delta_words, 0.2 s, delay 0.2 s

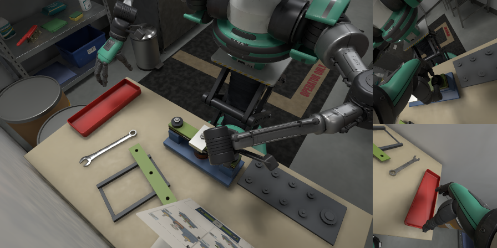R -276 586 669, 1 100 -1, -74 1 -67, 96, tips 15 -12 123, 21 106 124, 4 106 125, -13 107 122, -28 104 102. L 111 587 326, 1 100 0, -42 0 -91, 16, tips 17 -25 106, 17 -69 108, 6 -44 74, -10 -40 66, -21 -40 59. Base. Camera 1542, -2 80 60, 100 3 0

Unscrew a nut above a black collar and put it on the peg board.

R right 0t500500500 L away 1 ccw 1 close 8t500495500i500507500m500501499r500500500l499500500 B500500500
